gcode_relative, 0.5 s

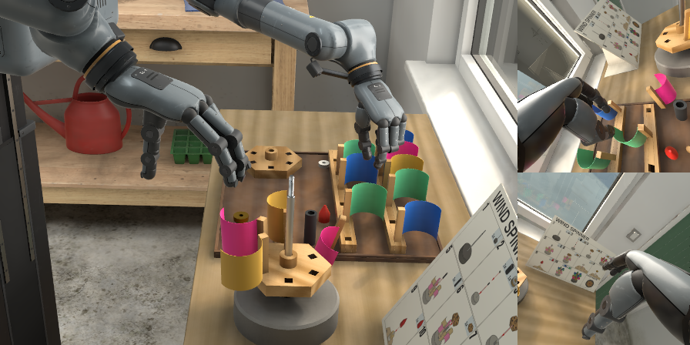R 465 -294 379, 22 1 -98, 97 6 22, 96, tips 17 -13 122, 29 106 123, 6 107 125, -18 107 121. L 572 254 161, 3 -5 -100, -80 59 -6, 12, tips 17 -27 124, 25 -66 125, 6 -44 75, -13 -40 66. Base. Camera 828 -1047 812, -31 83 -47, 93 36 2

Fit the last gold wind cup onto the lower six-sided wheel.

T2 G91 G1 X12.1 Y106.4 Z-27.7 A-0.2 B0.0 C-9.5 S11.6
